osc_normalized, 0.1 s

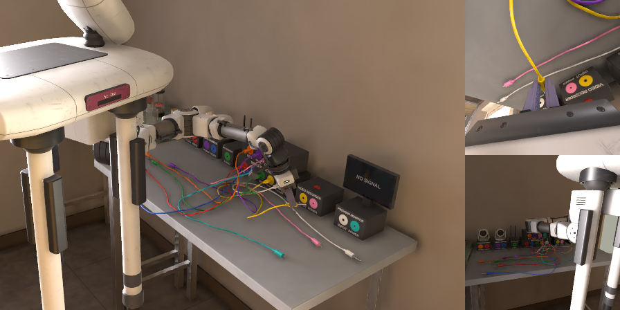R 587 -405 936, 24 -30 -92, 77 64 0, 12. Base. Camera -817 -965 1729, 80 45 -40, 51 -86 6

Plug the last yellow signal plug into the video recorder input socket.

[0.075, 0.087, -0.012, -0.010, -0.002, 0.162, 1.00, 0.000, 0.000, 0.000]
